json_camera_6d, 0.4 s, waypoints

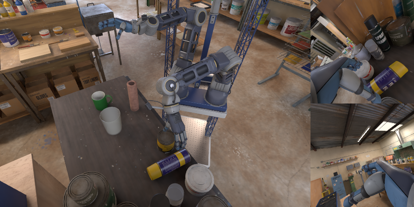R -208 -330 781, -56 70 -44, -79 -61 3, 81, tips 13 -10 103, 18 89 104, 3 90 105, -11 90 102. L 68 142 705, -11 76 65, -50 -60 62, 81, tips 13 10 103, 18 -89 104, 3 -89 105, -11 -90 102. Camera 803, 0 -69 -73
{"right": {"position": [-0.208, -0.330, 0.781], "rotation": [0.244, -0.366, -0.898, -0.794, -0.608, 0.032], "gripper": 0.081, "thumb": [0.013, -0.010, 0.103], "index": [0.018, 0.089, 0.104], "middle": [0.003, 0.090, 0.105], "ring": [-0.011, 0.090, 0.102]}, "left": {"position": [0.068, 0.142, 0.705], "rotation": [-0.858, 0.259, -0.444, -0.503, -0.601, 0.621], "gripper": 0.081, "thumb": [0.013, 0.010, 0.103], "index": [0.018, -0.089, 0.104], "middle": [0.003, -0.089, 0.105], "ring": [-0.011, -0.090, 0.102]}}

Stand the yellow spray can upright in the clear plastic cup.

{"right": {"position": [-0.209, -0.330, 0.781], "rotation": [0.244, -0.367, -0.897, -0.794, -0.607, 0.033], "gripper": 0.081, "thumb": [0.013, -0.010, 0.103], "index": [0.018, 0.089, 0.104], "middle": [0.003, 0.090, 0.105], "ring": [-0.011, 0.090, 0.102]}, "left": {"position": [0.018, 0.225, 0.719], "rotation": [-0.884, 0.337, -0.323, -0.466, -0.585, 0.664], "gripper": 0.081, "thumb": [0.013, 0.010, 0.103], "index": [0.018, -0.089, 0.104], "middle": [0.003, -0.089, 0.105], "ring": [-0.011, -0.090, 0.102]}}
